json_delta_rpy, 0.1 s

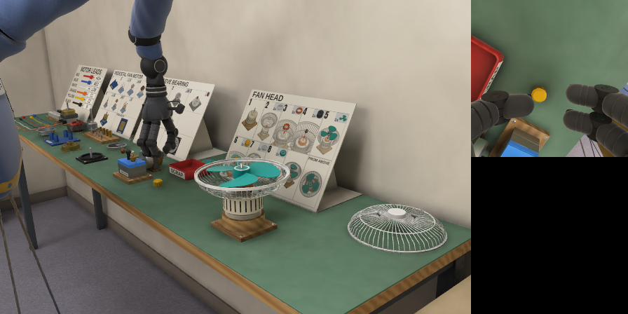R 558 -6 107, 0 -1 -100, -71 -70 1, 30, tips 0 -27 159, 15 26 160, -15 26 160. Base. Camera 278 -1352 490, 34 90 -28, 93 -37 -4

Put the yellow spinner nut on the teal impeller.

{"arm": {"position": {"x": -2.4, "y": 10.8, "z": -14.5}, "rotation": {"roll": -0.2, "pitch": 0.0, "yaw": 3.3}}}
